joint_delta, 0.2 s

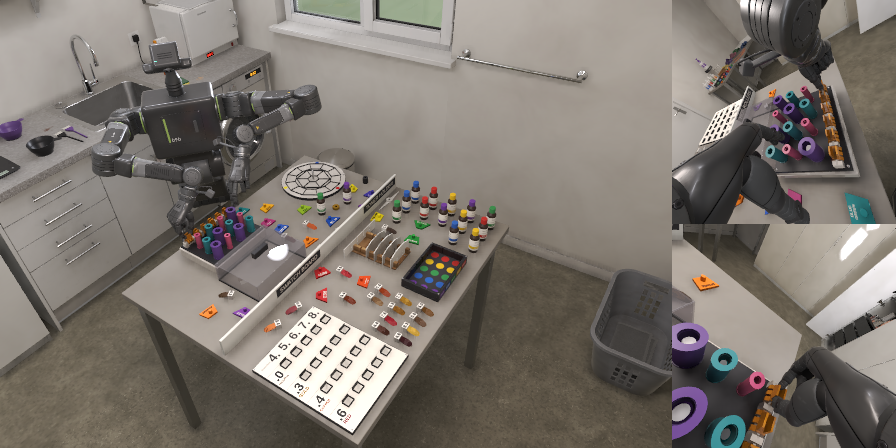R joints 97 10 -107 89 -111 99 -50, 496 -50 92, -2 0 -100, 63 -78 -1, 4, tips 15 32 124, 16 58 125, 7 45 63, -10 42 56, -22 41 51. L joints 110 61 -108 133 65 -59 57, 391 167 156, -1 0 -100, -91 41 1, 96, tips 15 12 123, 24 -106 124, 7 -106 125, -10 -41 66, -21 -39 60. Torso joints 337. Base. Camera 2068 181 1313, -76 16 -63, 25 97 -6

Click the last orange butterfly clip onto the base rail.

R490498493496491493505496t502512497i502488495m500500500r500500500l501499501 Lt500500500i500500500m500501500l500500500 B500500500
